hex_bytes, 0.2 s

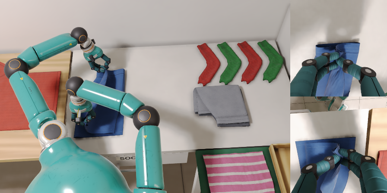R -281 1286 832, 0 100 -1, -100 0 -4, 0, tips 0 -5 142, 12 8 145, -12 8 145. L -222 1312 1148, 36 93 2, 93 -36 4, 0, tips 0 4 142, 12 -7 144, -12 -8 145. Base. Camera 1377, -2 80 60, 100 2 0

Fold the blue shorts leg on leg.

7FE83D8B1800800800FEC8008008008007F07F18008008007FF7B885A7BD806802FFF800800800800800800800800800800800800
